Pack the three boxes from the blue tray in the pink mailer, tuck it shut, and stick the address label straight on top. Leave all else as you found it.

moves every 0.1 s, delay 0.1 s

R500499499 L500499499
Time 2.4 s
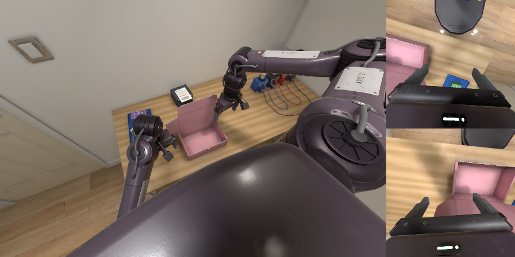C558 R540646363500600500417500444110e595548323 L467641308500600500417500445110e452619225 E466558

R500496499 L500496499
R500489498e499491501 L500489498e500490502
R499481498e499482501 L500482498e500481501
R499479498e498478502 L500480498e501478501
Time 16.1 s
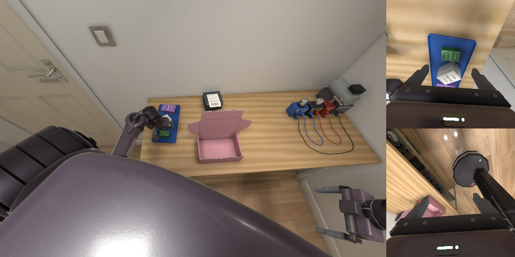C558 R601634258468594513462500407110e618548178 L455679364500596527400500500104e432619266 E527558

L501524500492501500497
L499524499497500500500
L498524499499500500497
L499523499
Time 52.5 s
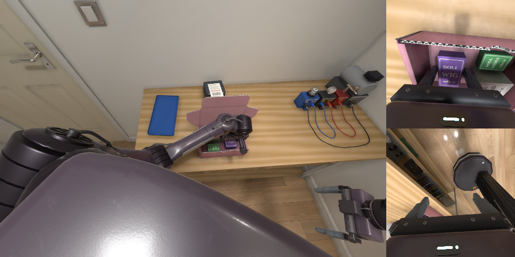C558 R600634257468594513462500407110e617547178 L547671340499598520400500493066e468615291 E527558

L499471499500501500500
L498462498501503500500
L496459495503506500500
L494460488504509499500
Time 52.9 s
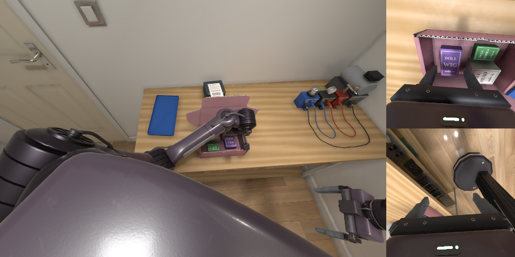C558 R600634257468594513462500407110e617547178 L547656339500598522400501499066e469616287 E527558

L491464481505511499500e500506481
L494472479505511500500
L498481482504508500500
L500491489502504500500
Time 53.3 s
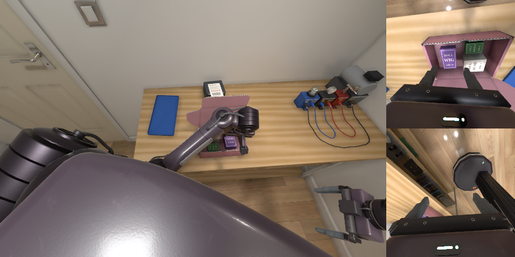C558 R600634258468594513462500407110e617547178 L545644332505596528401502513066e469618281 E527558

hold
hold
hold
R499498499 L499498499
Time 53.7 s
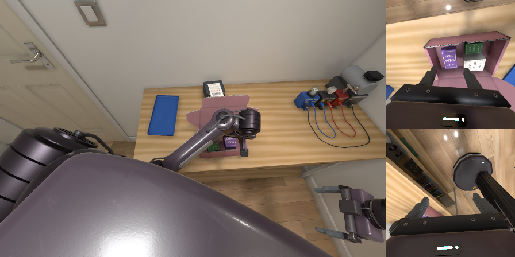C558 R600634258468594513462500407110e617547178 L545643330505596529401501515066e468618279 E527558

R499495499e500497501 L499494499e503495500
R499488499e501490501 L498488499e502488500
R499480500e501482502 L498481500e501481501
R498475499e501478501 L498476500e502478501
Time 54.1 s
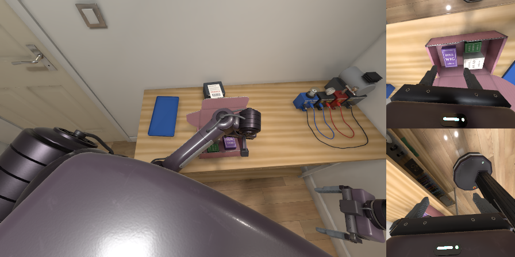C558 R600633258468594513462500407110e617548178 L545643330505596528401501515066e469618278 E527558

R498473500e500478501 L499473500e504478500
R498477500e501480501 L499477499e503479501
R499479499e501480502 L499479500500501500500e501479501
R499479500e501480502 L499480500e500479502
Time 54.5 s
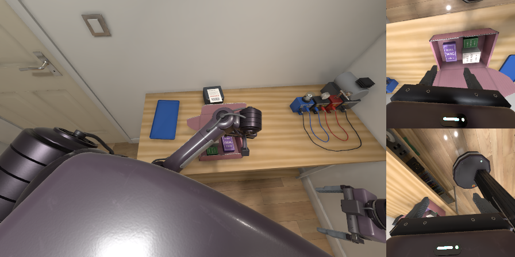C558 R600632258468594513462500407110e617547178 L545641330506596528401501515066e470618278 E527558

R498480499e501480502 L499479499e500479502
R499479500e501479502 L498479499e501479502
R499482499e501479502 L498482500e499479502
R498489499e502484503 L498490500e498483504
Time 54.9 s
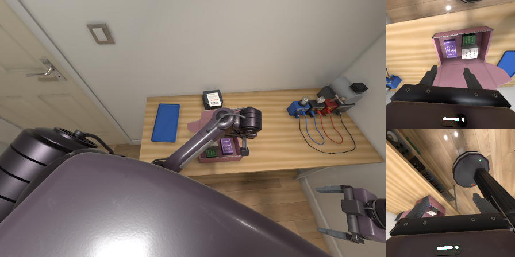C558 R600633257468594513462500407110e617547178 L545642330506596528401501515066e469618278 E527558

Le499492503
hold
hold
L500498499
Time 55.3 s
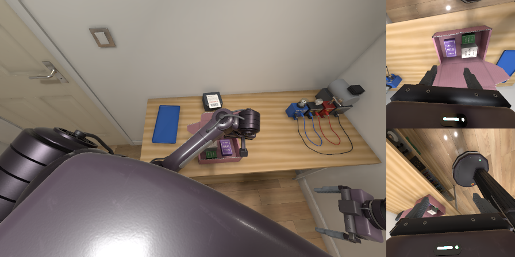C558 R600634257468594513462500407110e617548178 L545643330506596528401501516066e468618279 E527558

hold
B500500503
B499500513
L498499500 B498501529
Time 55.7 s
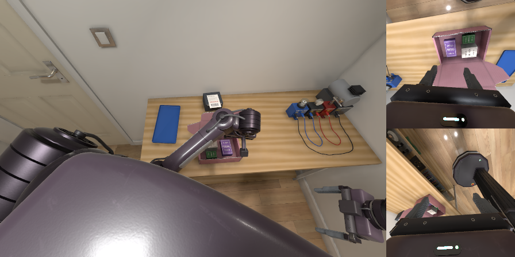C558 R600634258468594513462500407110e617548177 L545643330506596528401501516066e469618279 E527558

B497501544
B497501555
R498499500 B496502564
B496502568
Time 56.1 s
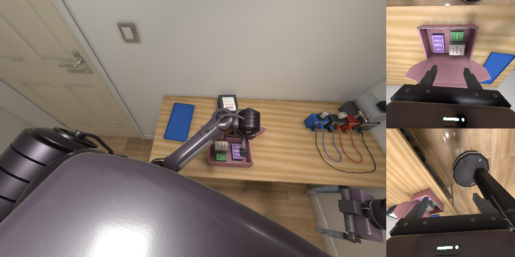C558 R600634258468594513462500407110e617548178 L545643330506596528401501515066e468618279 E527558

B496502568
B496501564
B496501556
B497501544
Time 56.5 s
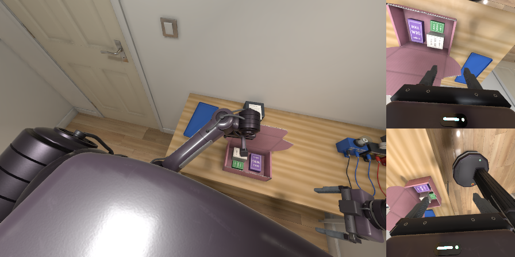C558 R600634257468594513462500407110e616548175 L545643330506596528401501516066e470618279 E527558

B498501530
B499501515
hold
hold
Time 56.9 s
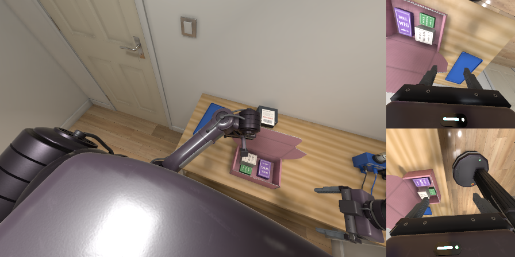C558 R600634257468594513462500407110e617548178 L545643330506596528401501516066e469618278 E527558

hold
hold
hold
R500500504500500500460 L500498503504503497464
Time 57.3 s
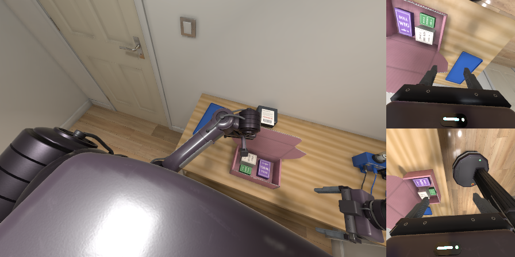C558 R600634257468594513462500407110e617548178 L545643330506596528401501516066e469618279 E527558

R503501509500500500460 L502497506509507494500
R505501513500500500460 L502496508512509493500
R506501515 L502496508512511493500
R507501516500500499460 L503496508511512494500
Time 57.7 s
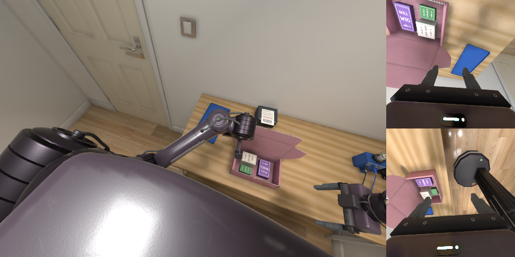C558 R603635263468594513463500407086e620548183 L547642333519589542405507529046e457617289 E527558

R507502517500499499460 L503497507511513495500
R508502518500499500460 L503497506511514496500
R508502518501500500461 L502497505510515498500
R508502518 L501498505508516499500
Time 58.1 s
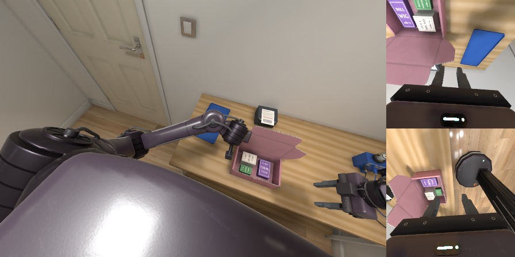C558 R607636271468594513463500407040e622548191 L548641336533580550413505550030e444607308 E527558

R509502517 L501499504507516500500
R508502517 L501499504507516501500e488472527
R508502517500499500500 L500499504507517503500e491475522
R509502518 L500500504505517504500e494482514
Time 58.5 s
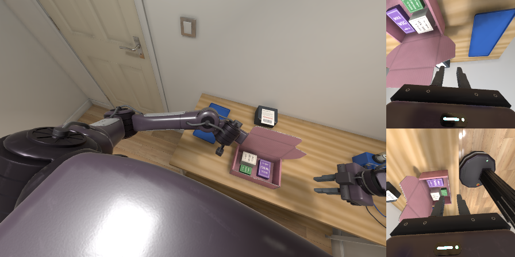C558 R611637279468594513464500407030e624549200 L549641338544575549428496570030e438595320 E527558

R509503518 L500500503504517505500
R508503517 L500500503504517506500
R508502517 L500501502503517506500
R508502517 L500501502501516506500
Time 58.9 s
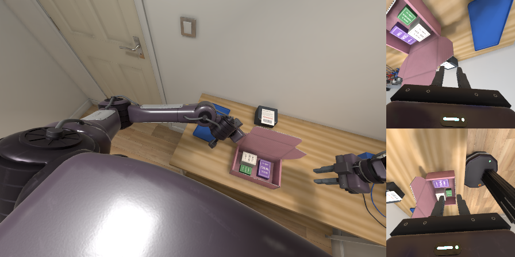C558 R616639286468594512464500407030e625550208 L550642339549577541450487585030e436590324 E527558

R508503518500500499500 L500501502501516507500
R507503518e499499524 L500501502500516507500
R507502518e499497525 L500501502499516507500
R507501519e498500525 L499501502498517507500
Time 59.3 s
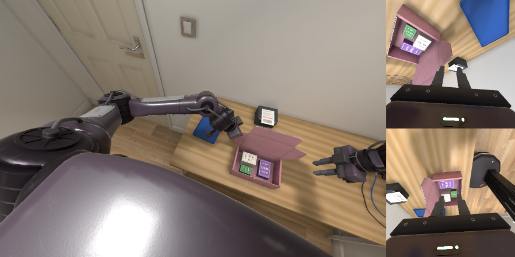C558 R619640294468594512464500407030e625550215 L550642340550581531471483594030e438588325 E527558

R506502518 L499501501498517508500
R506503518 L500501501497516507500
R506502518 L500501501497516507500
R505502518 L499501502496516507500
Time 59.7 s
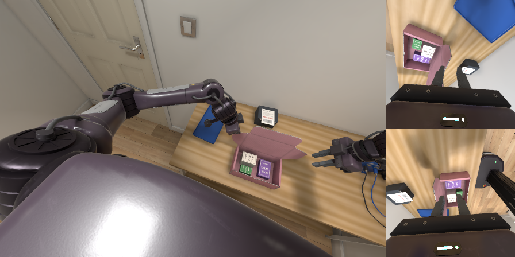C558 R623642302468594512464500407030e624550225 L551643341546588515497484599030e442584328 E527558

R505502517 L499500501495516506500
R504502516 L499500501494516506500
R503501514 L499500501494515506500
R502501511 L499500500494514504500
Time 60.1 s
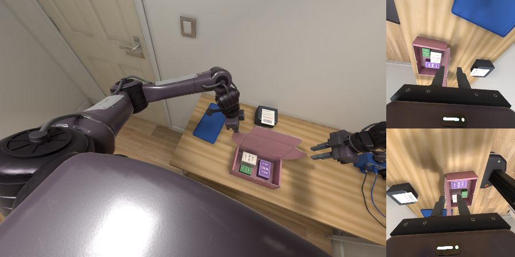C558 R626643310468594512464500407030e621551236 L551644342538593495526494596030e452579331 E527558

R502500508 L499500500495511503500
L498499500497506502500
hold
R498499499 L498499499
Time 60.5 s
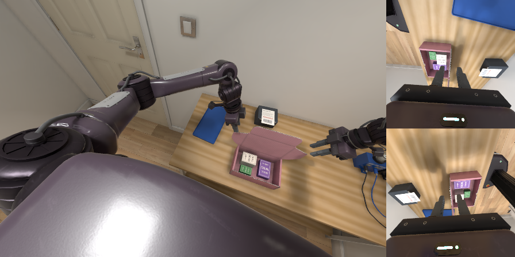C558 R626643313468594512464500407030e620552239 L551644342534593486536501593030e456577332 E527558

hold
R497501500 L499501499
R494511501 L503512498500499500500
R491522503499499500500 L507523497500498500500
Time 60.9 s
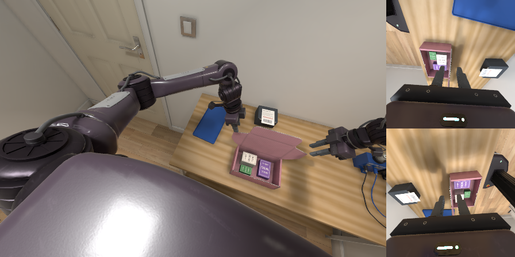C558 R626644313468594512464500407030e620552239 L551645342534593487536500593030e456577332 E527558

R491525503 L508525496
R491523503 L507523496
R490522501 L507521496e513503496
R491519501 L506519496
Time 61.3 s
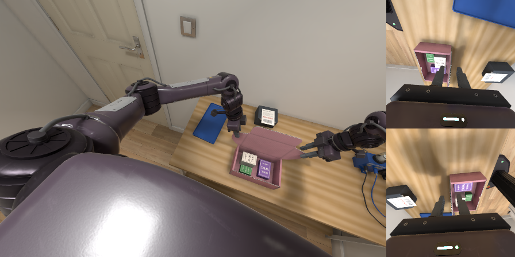C558 R623656315468594511465499406030e617557243 L555656340534593487534501594030e460581329 E527558

R494510500 L503511498
hold
hold
R498499499500500500470 L498499499500500500470
hold
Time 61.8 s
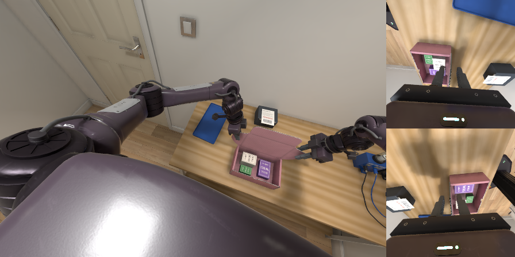C558 R621660315468594511465499406030e616560245 L557660340534593487534500594030e463582329 E527558

R498500499
L499499499
hold
hold
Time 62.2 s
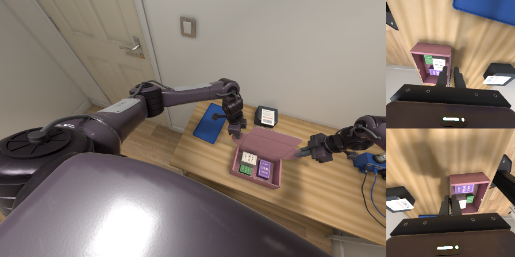C558 R621660315468594511465499406003e616560245 L557660340534593487534501594009e463582329 E527558

hold
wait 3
R497498498
hold
hold
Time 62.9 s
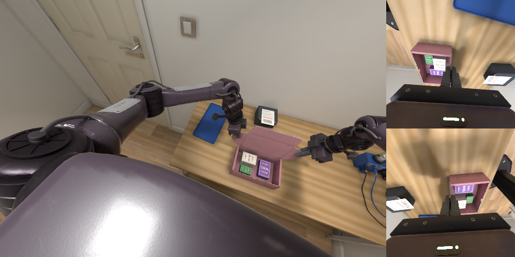C558 R621660315468594511465499406002e616560245 L557660340534593487535501594002e463582329 E527558

hold
R497498497500508500500 L498499497500492500500
R496498495500516499500 L498499495500484500500
R495499493500518500500 L497499493500482500500
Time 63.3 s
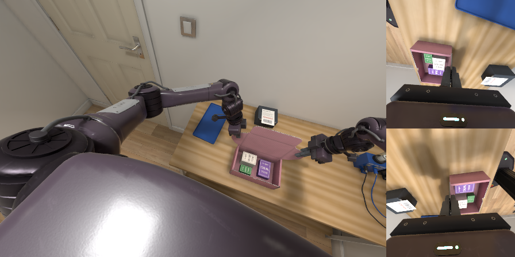C558 R621660314469594514457499410002e617560242 L556660339535593490526501596002e462583328 E527558

R495499494500518500500 L498499493500482500500
R495499495500519500500 L499500494500482500500
R495499496500519500500 L499500495500482500500
R494499496500518500500 L499500495500482500500
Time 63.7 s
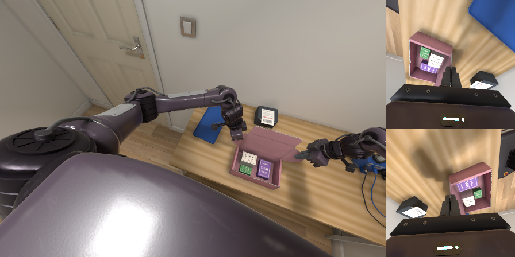C558 R619660312476594523431500428002e621563230 L556660337536593501496500600002e457588326 E527558

R494498496500518500500e503500488 L500500494500482500500
R494498496500518500500 L500499494500482500500
R494499497500518500500 L501499494500482500500
R494499497500518500500 L501500494500482500500
